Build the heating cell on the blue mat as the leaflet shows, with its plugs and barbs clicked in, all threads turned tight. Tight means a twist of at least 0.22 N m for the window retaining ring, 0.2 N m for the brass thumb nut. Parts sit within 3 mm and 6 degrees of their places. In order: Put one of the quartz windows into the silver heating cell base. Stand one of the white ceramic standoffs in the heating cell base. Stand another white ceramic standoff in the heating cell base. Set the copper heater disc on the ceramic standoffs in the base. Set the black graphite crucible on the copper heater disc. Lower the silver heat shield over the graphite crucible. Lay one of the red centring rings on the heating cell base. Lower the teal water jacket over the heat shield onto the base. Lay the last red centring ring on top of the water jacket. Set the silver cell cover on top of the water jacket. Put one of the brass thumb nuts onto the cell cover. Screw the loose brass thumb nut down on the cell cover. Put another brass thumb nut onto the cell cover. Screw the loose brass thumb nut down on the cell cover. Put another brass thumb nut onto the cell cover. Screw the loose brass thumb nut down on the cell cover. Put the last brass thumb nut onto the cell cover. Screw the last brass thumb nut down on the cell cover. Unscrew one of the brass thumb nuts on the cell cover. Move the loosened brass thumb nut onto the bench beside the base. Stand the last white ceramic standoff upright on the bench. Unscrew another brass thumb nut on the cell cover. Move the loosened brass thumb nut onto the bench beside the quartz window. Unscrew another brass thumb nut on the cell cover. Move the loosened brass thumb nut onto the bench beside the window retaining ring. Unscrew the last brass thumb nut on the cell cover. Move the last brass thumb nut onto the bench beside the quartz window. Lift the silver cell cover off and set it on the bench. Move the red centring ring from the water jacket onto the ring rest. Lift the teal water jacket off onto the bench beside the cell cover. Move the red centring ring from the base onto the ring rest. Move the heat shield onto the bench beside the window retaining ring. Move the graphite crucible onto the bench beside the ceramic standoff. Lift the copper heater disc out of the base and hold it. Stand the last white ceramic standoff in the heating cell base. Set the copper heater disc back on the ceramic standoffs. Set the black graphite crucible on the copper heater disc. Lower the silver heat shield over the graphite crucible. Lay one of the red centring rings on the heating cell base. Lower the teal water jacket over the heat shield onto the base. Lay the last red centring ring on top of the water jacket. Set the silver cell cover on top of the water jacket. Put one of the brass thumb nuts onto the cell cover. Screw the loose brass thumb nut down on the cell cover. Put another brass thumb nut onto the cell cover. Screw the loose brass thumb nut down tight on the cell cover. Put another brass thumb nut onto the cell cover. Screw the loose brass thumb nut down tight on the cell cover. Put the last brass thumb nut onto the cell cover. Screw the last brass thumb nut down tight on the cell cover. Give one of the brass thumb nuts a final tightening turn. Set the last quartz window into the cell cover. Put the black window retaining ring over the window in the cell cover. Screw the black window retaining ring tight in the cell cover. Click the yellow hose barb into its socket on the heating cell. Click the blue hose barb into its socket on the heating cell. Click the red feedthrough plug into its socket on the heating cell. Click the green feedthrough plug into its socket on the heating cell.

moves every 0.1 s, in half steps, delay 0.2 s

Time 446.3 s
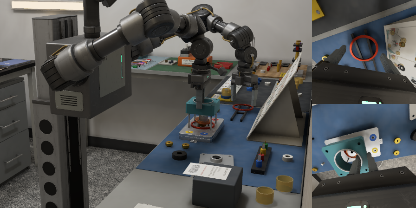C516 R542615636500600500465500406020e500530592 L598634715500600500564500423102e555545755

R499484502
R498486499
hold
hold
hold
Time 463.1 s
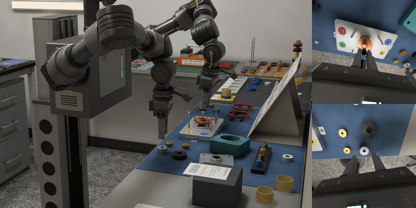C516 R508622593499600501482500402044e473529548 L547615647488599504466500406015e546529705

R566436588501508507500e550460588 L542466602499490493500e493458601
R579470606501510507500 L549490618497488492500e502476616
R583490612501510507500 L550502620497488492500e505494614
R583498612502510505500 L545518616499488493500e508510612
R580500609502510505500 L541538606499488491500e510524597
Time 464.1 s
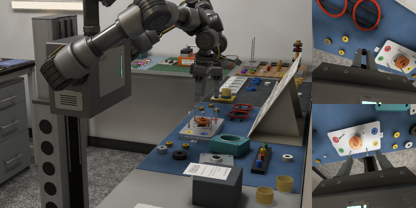C516 R544611643489599503467499405069e501528603 L565625691500600500482500402015e552534747

R506556502 L497544497
R498534499 L498522499498498499500
R498518499 L498514499
R500508500 L500506500
hold
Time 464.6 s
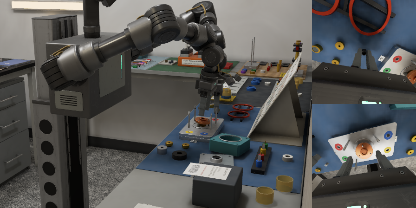C516 R547624646488599504466500406069e506537605 L565637691500600500483500402015e556542746

hold
hold
hold
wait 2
R498514499 L500510500
R496530498 L498518499
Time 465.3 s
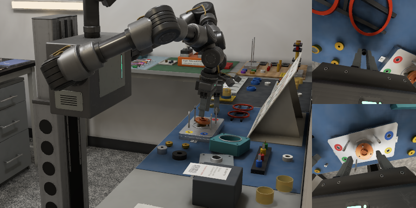C516 R547624646488599504466500406069e507537605 L565637691500600500483500402015e556542746

R496534498 L501518498
R496528500 L501510498
R496516500 L500504500
R497510501
hold
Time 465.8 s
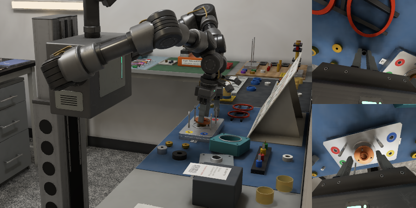C516 R546631646488599504466500406069e508542604 L565640691500600500483500401015e557544746

hold
R500500500500500500486 L498502499500500500511
hold
hold
hold
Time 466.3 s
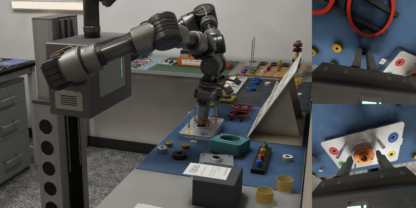C516 R546632646489599504466500406069e508542604 L565641691501600500483500402023e557544746

L500498500
hold
R500498500500500500494 L500496500
L500488500
L500478500
L500474500e490478498
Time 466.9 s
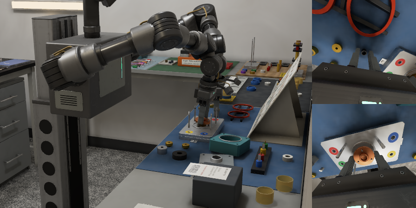C516 R546632646488599504466500406059e508542604 L565640691501600500483500402026e556543746

L500476500
hold
hold
L499500502
hold
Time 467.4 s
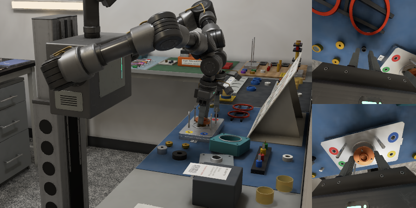C516 R546632646488599504466500406059e508542604 L565635691501600500483500402026e555540746

hold
R500498500498500495500
R500498500496500488500
R500496500494500482500
R499496497493500484500
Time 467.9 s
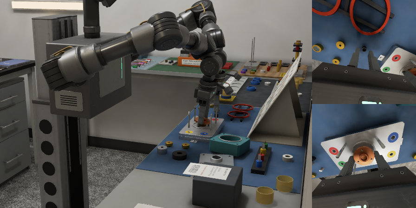C516 R546632646491600503466500406059e508541603 L565635691501600500483500402026e555540746

R498494499
R500492500499500497500
R500490500
R500488500
R498488499
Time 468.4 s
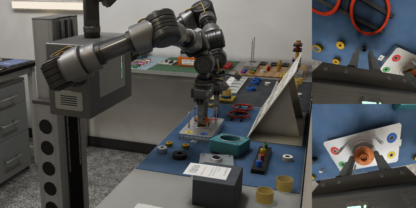C516 R546631646500600500466500406059e507539602 L565635691501600500483500402026e555540746

R500486500
R500486500
R500488500
hold
R498496499
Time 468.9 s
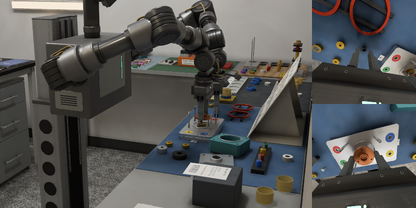C516 R546628646500600500466500406059e506537602 L565635691501600500483500402026e555540746

hold
hold
hold
R500468500 L482496508500508500500
R500438500 L463492517502514501500
R499428502 L450490522502518501500
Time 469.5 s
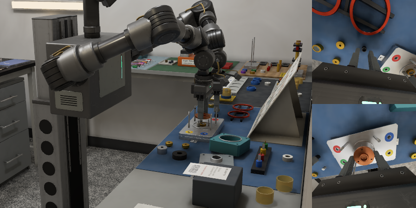C516 R546627646500600500466500406059e505536602 L565635691501600500482500402026e554539747

R497440501 L447490524500518500500
R500464500 L457492519499516502500
L472496515499510502500
L484498508502506501500
L490498504502504501500
